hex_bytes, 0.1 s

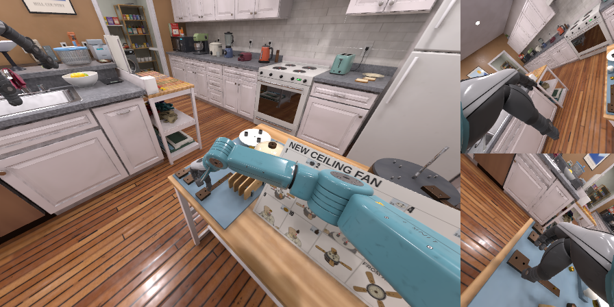R -107 459 389, 0 100 0, -71 0 70, 60, tips 15 9 125, 21 84 126, 4 84 126. L -393 77 331, -1 94 34, 5 34 -94, 96, tips 15 12 123, 21 -106 124, 4 -106 125. Base. Head 0 39. Camera 544, 0 63 78, 100 0 0

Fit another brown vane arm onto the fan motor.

7FA8078668008008006727FF8278008017E08007FF7E4800800800800800800800000800800800800800800800800800800800800800800
